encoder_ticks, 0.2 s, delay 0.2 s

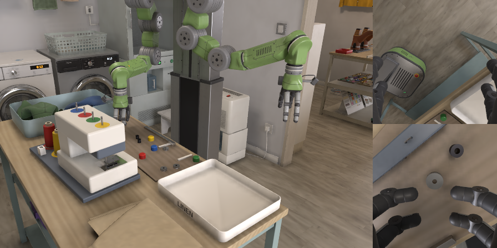R joints -20 -41 36 98 143 113 -57, 283 -122 815, 0 0 -100, -76 -65 0, 36, tips 18 -26 131, 18 26 131, -18 25 130, -18 -26 131. L joints 95 -22 76 59 119 149 -123, 46 587 998, 0 0 -100, 84 55 0, 126, tips 18 74 147, 18 -74 147, -18 -74 147, -18 74 147. Torso joints 802. Base. Camera 1152 1040 1422, -70 -60 -39, -66 75 1
1819,1582,2452,3161,3677,3331,1395,36,18,-26,131,18,26,131,-18,25,130,-18,-26,131,3129,1802,2911,2719,3399,3746,648,126,18,74,147,18,-74,147,-18,-74,147,-18,74,147,802,0,0,2048

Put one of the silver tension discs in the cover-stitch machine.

1820,1618,2400,3116,3720,3246,1437,36,18,-26,130,18,25,130,-18,25,130,-18,-26,131,3129,1802,2911,2719,3400,3746,648,126,18,74,147,18,-74,147,-18,-74,147,-18,74,147,802,0,0,2048
